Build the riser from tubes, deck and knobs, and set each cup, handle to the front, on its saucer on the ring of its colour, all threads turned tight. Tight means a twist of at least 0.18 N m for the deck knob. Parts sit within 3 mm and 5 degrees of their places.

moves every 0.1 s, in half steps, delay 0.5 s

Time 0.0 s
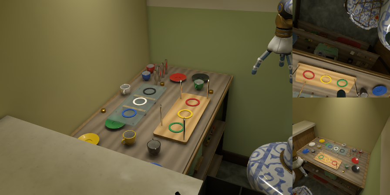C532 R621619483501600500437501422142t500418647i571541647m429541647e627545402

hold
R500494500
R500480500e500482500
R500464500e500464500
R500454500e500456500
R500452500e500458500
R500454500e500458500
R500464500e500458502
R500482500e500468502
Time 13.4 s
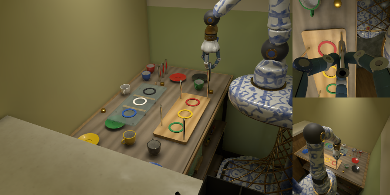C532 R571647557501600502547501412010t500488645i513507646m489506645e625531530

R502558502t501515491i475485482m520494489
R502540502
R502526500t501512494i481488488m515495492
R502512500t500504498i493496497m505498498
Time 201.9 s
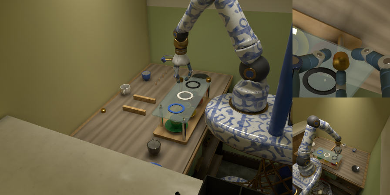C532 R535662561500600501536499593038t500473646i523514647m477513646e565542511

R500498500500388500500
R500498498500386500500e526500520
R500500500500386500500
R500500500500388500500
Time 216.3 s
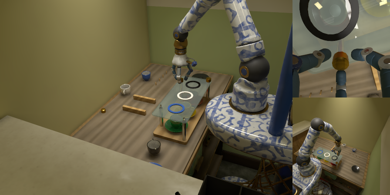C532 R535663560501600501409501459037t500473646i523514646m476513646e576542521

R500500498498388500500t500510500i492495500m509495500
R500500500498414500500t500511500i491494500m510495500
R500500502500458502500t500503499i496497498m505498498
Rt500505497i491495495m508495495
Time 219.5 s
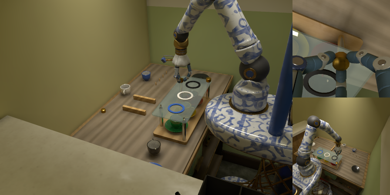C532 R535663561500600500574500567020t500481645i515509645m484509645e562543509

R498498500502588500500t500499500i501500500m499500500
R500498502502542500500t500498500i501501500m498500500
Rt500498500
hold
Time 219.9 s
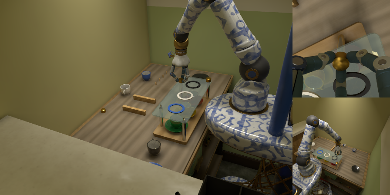C532 R535663560500600500599500488021t500481645i516509645m484509645e557544506

hold
R500500498500450500500t500498500i502501500m498501500
R500500498500400500500
R500498500500382500500
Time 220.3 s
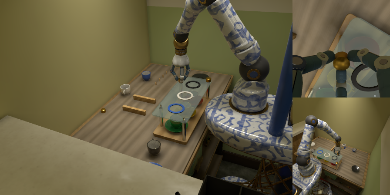C532 R535663560500600501587500450026t500479645i518510646m482510645e555545504

R500498500500382498500t500499500i502501500
R500500500500382500500t500498501i503501501m498501501
R500500500500380500500t500497501i503502501m498502501
R500500500500380500500m498502501
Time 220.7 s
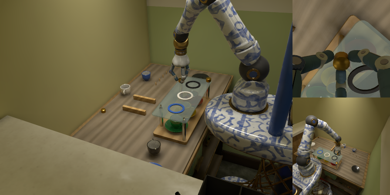C532 R535663560500600501599500485029t500477645i519511646m481511645e557544505

R500498500500382500500t500502501i498499501m501500501
R500498500500382500500t500508500i493496500m506496500
R500500500500390500500t500502499i497498499m503498499
R500500500498430500500t500511496i486492494m514492494
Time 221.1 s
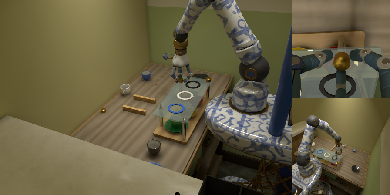C532 R535663560500600501573499568033t500475646i522512646m479512646e562543509

Rt500504500i497498500m503499500
Rt500499501i501500501m499501501
Rt500507497i489494495m511494495
R500500500500508500500t500517491i477487485m523487485
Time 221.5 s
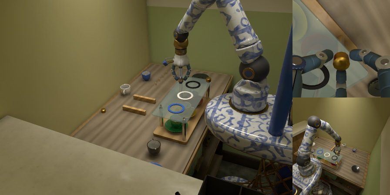C532 R535663560500600501495499600026t500480646i518510647m481510646e567542513

R500500500500548500500t500523486i471483478m530483478
R500498500500592500500t500521488m528484480
R500498500500610500500i472485480
R500496500502610500500m526483481
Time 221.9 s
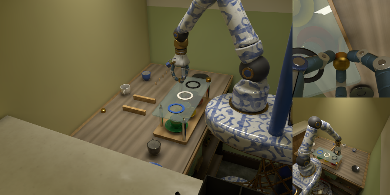C532 R535663560500600500485500599023t500480646i517510646m482510646e567542513

R500496500502590500500i471488481m525482481
R500496500500566500500i471488480
R500496500500554500500t500517490i474490483m522483483
R500496500500552500500t500513494i479493489m517486489
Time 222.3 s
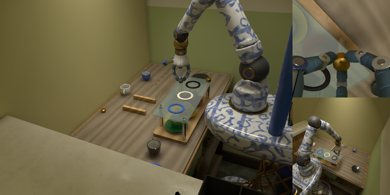C532 R535663560500600500540500592019t500483645i516507645m485510645e564542511

R500496500500552500500
R500496500500552498500i478494488
R500496498500552498500t500516492i475492486m520484486e496500494
R500496498500552500500t500518490i473491483m522482483
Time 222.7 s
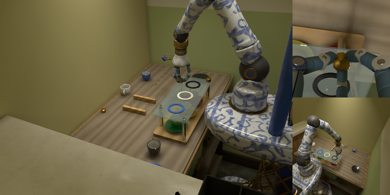C532 R535663560500600500583500556019t500483645i516507645m485510645e561543509

R502496498500554500500t500520489i470490480m525480480
R500496498500552500500i469491480m524479480
R500496500500538500500i469493480
R502496500500524500500i468494480m522477481
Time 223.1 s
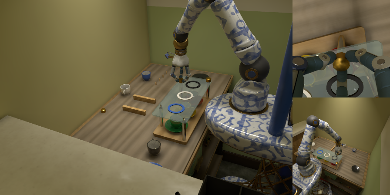C532 R535663560501600500598499520019t500483645i516507645m485511645e559544507

R500500500500500500500
Ri467495480m521476480
hold
Ri468496480m522476480
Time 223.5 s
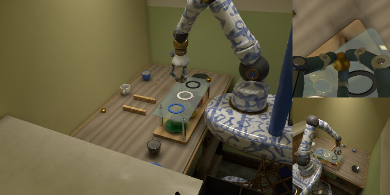C532 R535663560500600500599500485019t500483645i517505645m487512645e557544506

hold
hold
R500498498500512500500i467497481m521475480
R500498498500528500500
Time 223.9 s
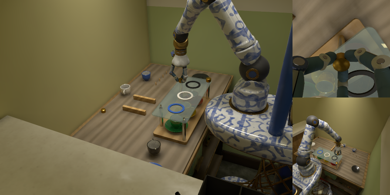C532 R535663561500600500599500486018t500483645i516505645m486511645e557544506

R500498498500526500500
R500498498500514500500t501519489i467498481m521474480
hold
Rt501519489i466499481
Rt501518490i467498481m521475480
R500498498500488500500t500509496i483498493m512490493
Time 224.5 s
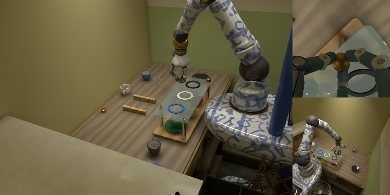C532 R535663561500600500597500474018t500483645i516505645m486511645e556544505

R500498498500468500500t500499500i500499500m501500500
R500498498500468500500i501500500m499500500
R500500498500482500500t500499500i501500500m499501500
Rt500499499i501500499m499501499
